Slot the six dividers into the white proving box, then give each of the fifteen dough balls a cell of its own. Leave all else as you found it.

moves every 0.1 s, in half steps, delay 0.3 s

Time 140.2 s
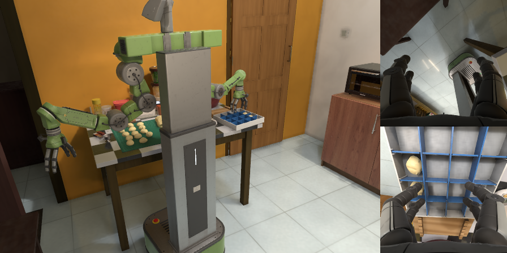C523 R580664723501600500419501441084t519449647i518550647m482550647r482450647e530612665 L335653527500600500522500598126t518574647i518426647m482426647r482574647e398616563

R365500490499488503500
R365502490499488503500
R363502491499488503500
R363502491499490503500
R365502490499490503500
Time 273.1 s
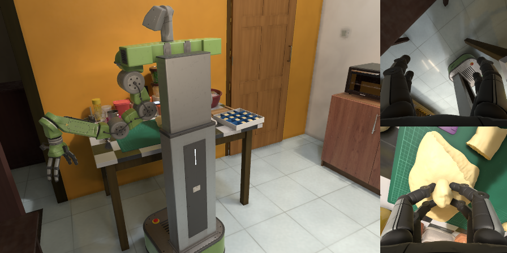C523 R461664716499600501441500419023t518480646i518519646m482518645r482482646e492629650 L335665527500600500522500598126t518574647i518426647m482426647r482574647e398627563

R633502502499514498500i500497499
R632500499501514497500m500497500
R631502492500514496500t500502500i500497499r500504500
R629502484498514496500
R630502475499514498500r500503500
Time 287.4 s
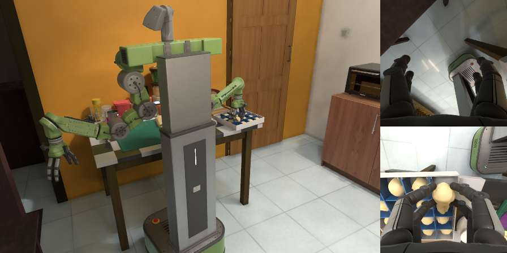C523 R574670685500600500415500448025t519479646i518520647m482520647r482479647e514626640 L335665527500600500522500598126t518574647i518426647m482426647r482574647e397628563

R501518502
R502514499
hold
R500502500
hold
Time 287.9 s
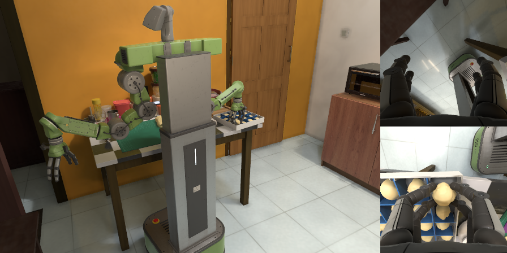C523 R573676686500600500415500448025t519479646i518520647m482520647r482479647e514629640 L335665527500600500522500598126t518574647i518426647m482426647r482574647e397628563

hold
R502490499r500501500
R502478499t499493501i500507501m500507501r500494501
R501464502t499480501i500520501m500521501r500480501
R504450505t500472500i500528500m500529500r500472500
R516432519i500524499m500525499r500476499
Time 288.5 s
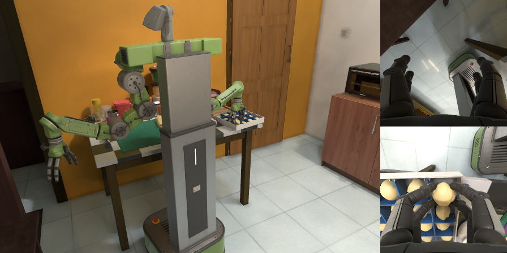C523 R574675686500600500415500448025t519479646i518520647m482520647r482479647e514629640 L335665527500600500522500598126t518574647i518426647m482426647r482574647e397628563

R527422534
R531428539t500496500
R529440535
R522456527
R516470519r500499500
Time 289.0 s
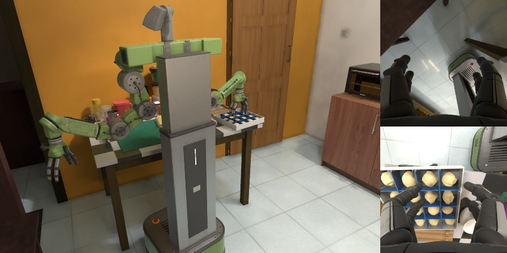C523 R577659691500600500415500448082t519451646i518549647m482549647r482451647e519620644 L335665527500600500522500598126t518574647i518426647m482426647r482574647e397628563

R509484509
hold
hold
R499500498
hold
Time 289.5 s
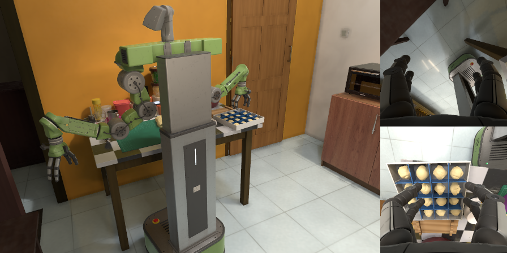C523 R582650697500600500415500448084t519450647i518550646m482550647r482450647e526612650 L335665527500600500522500598126t518574647i518426647m482426647r482574647e397628563

hold
hold
hold
hold
hold
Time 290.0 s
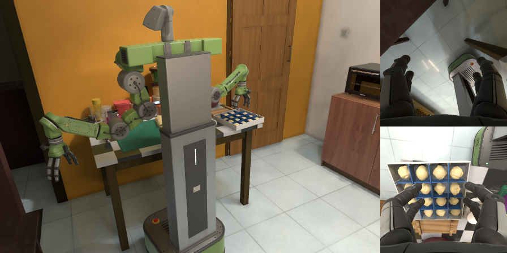C523 R582650697500600500415500448084t519450647i518550646m482550647r482450647e526612650 L335665527500600500522500598126t518574647i518426647m482426647r482574647e397628563

hold
hold
hold
hold
hold
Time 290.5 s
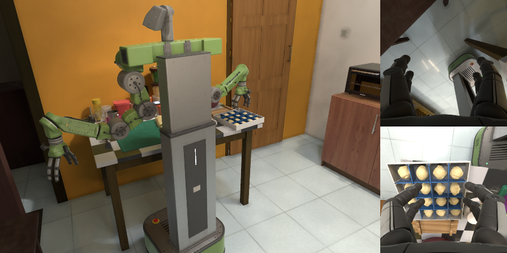C523 R582650697500600500415500448084t519450647i518550646m482550647r482450647e526612650 L335665527500600500522500598126t518574647i518426647m482426647r482574647e397628563

done
